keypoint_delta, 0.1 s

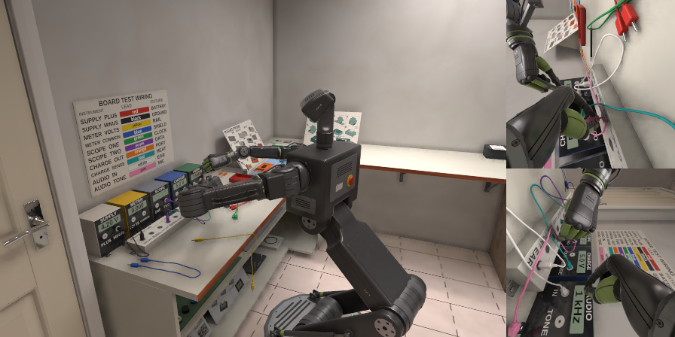R -260 525 1509, -81 55 22, -44 -31 -84, 0, tips 15 42 124, 17 54 126, 6 44 68, -10 41 60, -22 41 55. L -281 605 1374, -76 60 26, -27 7 -96, 0, tips 14 -36 124, 16 -56 125, 6 -45 63, -11 -43 56, -22 -42 51. Base. Camera 665, -1 32 95, 100 2 0

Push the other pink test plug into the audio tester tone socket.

R499500500t500503499i500498499m500500501r500500500l500500500 L498505499500500497499500497t508463481i508536478m500500500r500500500l500500501 B500500500
